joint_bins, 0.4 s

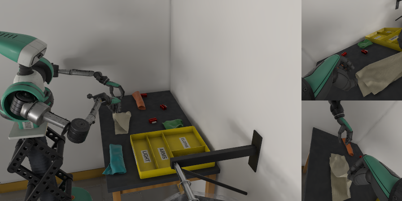R joints 64 25 -78 103 43 -48 29, 461 111 145, 13 18 -97, 60 77 22, 0, tips 14 40 125, 21 52 126, 4 52 126, -13 47 122, -28 49 109. L joints 8 69 -16 101 88 -34 1, 505 321 129, 14 -40 -90, -97 14 -21, 29, tips 15 -25 124, 21 -69 125, 4 -69 125, -12 -70 122, -27 -72 109. Torso joints 344. Base. Camera 407 -1528 1069, 16 87 -47, 98 -19 -3

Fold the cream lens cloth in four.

126 126 132 131 117 124 140 0 128 128 128 128 128 128 128 128 128 128 128 128 128 128 128 117 132 134 131 132 138 136 79 128 128 128 128 128 128 128 128 128 128 128 128 128 128 128 128 128 128 128
